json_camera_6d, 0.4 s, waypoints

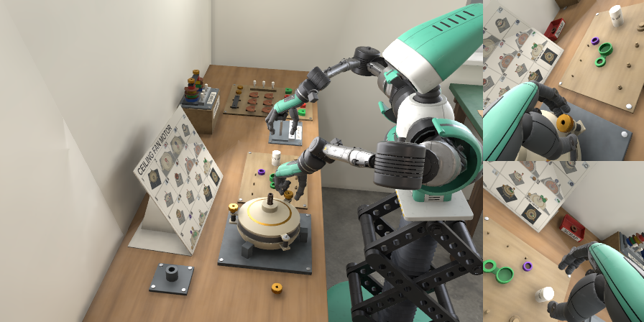R 144 -106 1671, -3 86 51, -99 -8 6, 51, tips 15 14 124, 23 80 125, 6 80 125, -10 40 66, -22 39 60. L 147 96 1437, -2 86 51, 75 35 -56, 34, tips 15 -22 124, 23 -71 125, 6 -71 125, -10 -41 66, -21 -39 60. Base. Camera 926, 3 -85 -52
{"right": {"position": [0.144, -0.106, 1.671], "rotation": [-0.096, 0.510, -0.855, -0.995, -0.078, 0.065], "gripper": 0.051, "thumb": [0.015, 0.014, 0.124], "index": [0.023, 0.080, 0.125], "middle": [0.006, 0.080, 0.125], "ring": [-0.010, 0.040, 0.066], "little": [-0.022, 0.039, 0.060]}, "left": {"position": [0.147, 0.096, 1.437], "rotation": [0.662, -0.367, 0.654, 0.749, 0.352, -0.561], "gripper": 0.034, "thumb": [0.015, -0.022, 0.124], "index": [0.023, -0.071, 0.125], "middle": [0.006, -0.071, 0.125], "ring": [-0.010, -0.041, 0.066], "little": [-0.021, -0.039, 0.060]}, "base": [0.000, 0.000, 0.000]}

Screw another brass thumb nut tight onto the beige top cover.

{"right": {"position": [0.143, -0.105, 1.672], "rotation": [-0.096, 0.510, -0.855, -0.995, -0.077, 0.065], "gripper": 0.051, "thumb": [0.015, 0.014, 0.124], "index": [0.023, 0.080, 0.125], "middle": [0.006, 0.079, 0.125], "ring": [-0.010, 0.040, 0.066], "little": [-0.022, 0.039, 0.059]}, "left": {"position": [0.144, 0.094, 1.439], "rotation": [-0.097, -0.518, 0.850, 0.995, -0.020, 0.101], "gripper": 0.034, "thumb": [0.016, -0.022, 0.124], "index": [0.024, -0.071, 0.125], "middle": [0.006, -0.072, 0.125], "ring": [-0.010, -0.041, 0.065], "little": [-0.021, -0.039, 0.060]}, "base": [0.000, 0.000, 0.000]}
